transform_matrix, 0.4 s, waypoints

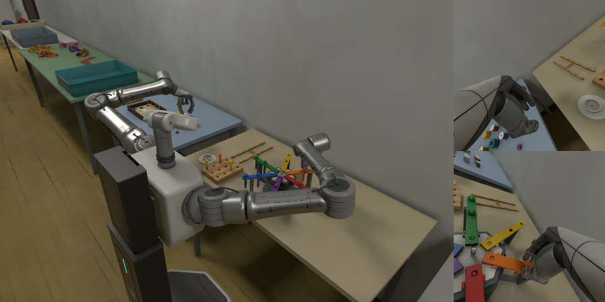R 676 -163 130, -1 4 -100, 74 67 3, 12, tips 16 35 135, 25 64 136, 6 62 136, -11 43 69. L 472 522 247, 0 0 -100, -100 4 0, 28, tips 15 -28 134, 26 -73 136, 7 -73 135, -11 -43 71. Base. Camera -362 -841 952, 54 66 -52, 77 -64 -1
right matrix: -0.669 0.743 -0.006 0.676 0.742 0.669 0.044 -0.163 0.037 0.025 -0.999 0.130; gripper: 0.012; thumb: 0.016 0.035 0.135; index: 0.025 0.064 0.136; middle: 0.006 0.062 0.136; ring: -0.011 0.043 0.069
left matrix: -0.044 -0.999 -0.001 0.472 -0.999 0.044 -0.003 0.522 0.003 0.001 -1.000 0.247; gripper: 0.028; thumb: 0.015 -0.028 0.134; index: 0.026 -0.073 0.136; middle: 0.007 -0.073 0.135; ring: -0.011 -0.043 0.071
base: 0.000 0.000 0.000

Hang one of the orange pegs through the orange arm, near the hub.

right matrix: -0.669 0.743 -0.005 0.676 0.742 0.669 0.045 -0.162 0.037 0.026 -0.999 0.127; gripper: 0.008; thumb: 0.017 0.038 0.134; index: 0.025 0.063 0.135; middle: 0.006 0.061 0.135; ring: -0.011 0.043 0.070
left matrix: -0.044 -0.999 -0.001 0.472 -0.999 0.044 -0.002 0.522 0.002 0.001 -1.000 0.247; gripper: 0.029; thumb: 0.015 -0.029 0.134; middle: 0.007 -0.072 0.135
